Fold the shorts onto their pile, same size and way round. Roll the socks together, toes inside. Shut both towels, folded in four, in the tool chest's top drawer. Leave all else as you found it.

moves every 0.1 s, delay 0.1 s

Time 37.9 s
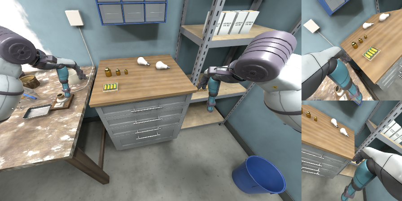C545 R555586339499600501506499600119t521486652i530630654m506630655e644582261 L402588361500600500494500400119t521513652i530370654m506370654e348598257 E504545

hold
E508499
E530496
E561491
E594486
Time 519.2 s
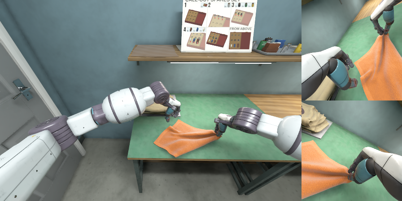C538 R597641355500600500535500594000t520545654i529566656m505563655e662564243 L529635376498600498426497432044t521474653i530410654m506410655e407593314 E500537

hold
L500500500
hold
hold
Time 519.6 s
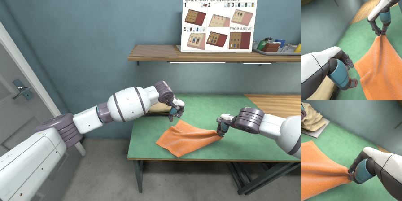C538 R599642355500600500537500593000t520545654i529566656m505563655e663564242 L534635377497600498424497435044t521474653i530410654m506410655e411592316 E500537

hold
L509505505500498500500
L518511510500496500500
L523513512500495500500
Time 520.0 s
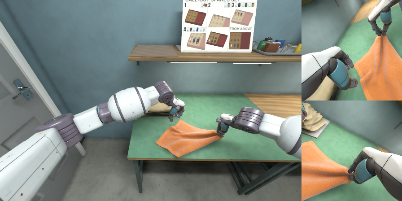C538 R599641355500600500537500593000t520545654i529566656m505564655e663564242 L535636378498600498425497434044t521474653i530410654m506410655e413592316 E500537

L523512513500495500500
L522512512500495500500
L521512512501494500500
L521512512501494500500
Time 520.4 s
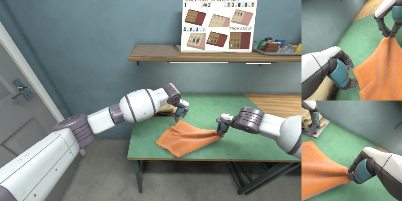C538 R599642355500600500537500593000t520545654i529566656m505564655e663564242 L545642383498600497430496429044t521474653i530410654m506410655e424595318 E500537

L521511511501495500500
L513506507
L505502502
Le498497501
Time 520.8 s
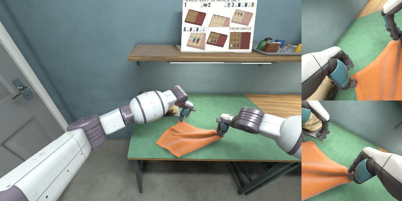C538 R599642355500600500537500593000t520545654i529566656m505564655e662564242 L552646387497600497435496424044t521474653i530410654m506410655e434596318 E500537

hold
hold
L500501500
L500505501
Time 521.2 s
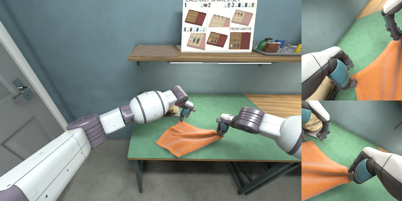C538 R599641355500600500537500593000t520545654i529566656m505564655e663564242 L553646387498600497435497424044t521474653i530410654m506410655e434595319 E500537

L500511500
L500514500
L500513500
L500513500
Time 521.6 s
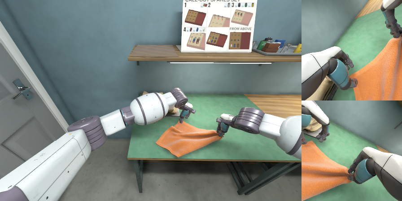C538 R599642355500600500537500593000t520545654i529566656m505564655e663564242 L553650387498600497435496424044t521474653i530410654m506410655e434597318 E500537

L500513500
L500508500
L500502500
hold
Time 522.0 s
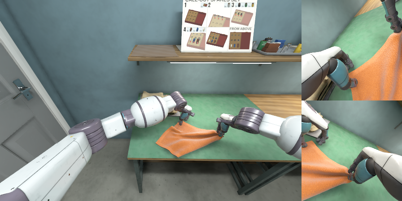C538 R599642355500600500537500593000t520545654i529566656m505564655e663564242 L553655387498600497435496424044t521474653i530410654m506410655e435599317 E500537

Lt500501500
Lt500499500i500501500m500502500
L499500499t500496500i500505500m500505500
L498500498
L498500498t500496500
L498500498t500498500i500501500
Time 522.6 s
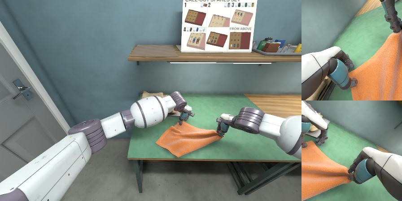C538 R599642355500600500537500593000t520545654i529566656m505564655e663564242 L552655387498600498435497424038t521472653i530414654m506414655e434600317 E500537

L498501498t500493499i500504499m500503499
L498501498t500499500i500503500m500503500
Lt500497500i500504500m500505500
L499500498t500496501i500504501m500505501
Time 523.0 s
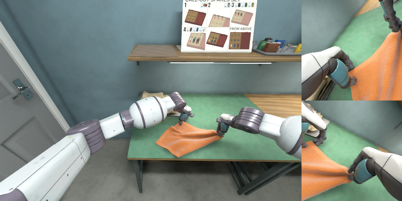C538 R599642355500600500537500593000t520545654i529566656m505564655e663564242 L551655386498600498435497424030t522467653i530417654m506416654e433600316 E500537

L498500498t500493500m500505500
L498500498t500492500i500505500m500505500
L498501498t500496500i500506500m500505500
L498501498t500496500i500506500m500505500
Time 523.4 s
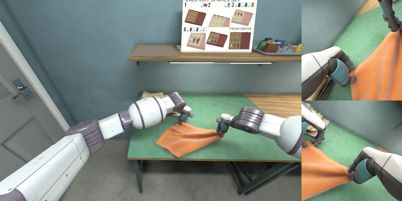C538 R599642355500600500537500593000t520545654i529566656m505564655e663564242 L551655385498600498435497424021t522462653i530421655m506422655e432600316 E500537

L498501498t500496500i500506500m500506500
L498501498t500496500i500507499m500506499
L498501497t500496500i500507499m500507499
Lt500496500i500506499m500506499
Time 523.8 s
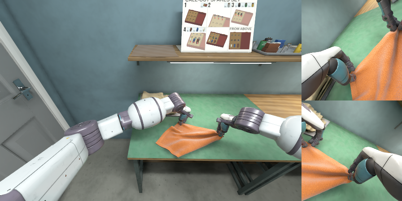C538 R599642355500600500537500593000t520545654i529566656m505564655e663564242 L550655384498600498435497424010t522458653i530428655m506428655e431601316 E500537

L499501499t500496500i500505500m500505500
Lt500496500i500505500m500505500
Lt500495500i500506500m500505500
Lt500494499i500505499m500506499
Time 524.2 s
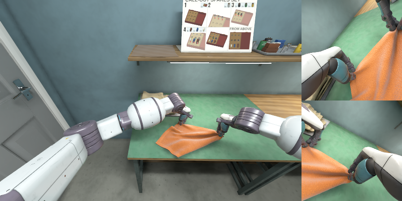C538 R599642355500600500537500593000t520545654i529566656m505564655e663564242 L550655384498600498435497424001t522454654i530432655m506434655e430601316 E500537

Lt500493499i500502499m500505499
Lt500491497i500508497
Lt501485495i499510496m501506497
Lt502480493i499512495m501508496
